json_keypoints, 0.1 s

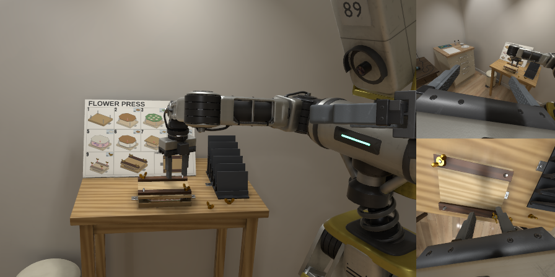R 274 -527 100, 0 0 -100, -100 -7 0, 46. L 410 202 473, 32 -93 -20, -94 -29 -20, 110. Base. Camera 787 512 576, -49 -82 -29, -86 50 5
{"right": {"points": [273.9, -527.2, 220.4, 306.3, -524.6, 100.3, 240.8, -529.0, 100.5]}, "left": {"points": [371.4, 313.2, 496.9, 349.4, 183.6, 460.5, 471.3, 220.8, 486.0]}, "base": [0.0, 0.0, 0.000]}

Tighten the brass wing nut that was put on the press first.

{"right": {"points": [293.7, -557.8, 220.2, 323.5, -544.8, 100.1, 263.1, -570.6, 100.3]}, "left": {"points": [371.5, 313.4, 496.8, 349.4, 183.7, 460.5, 471.3, 221.0, 486.0]}, "base": [-0.1, 0.1, 0.000]}
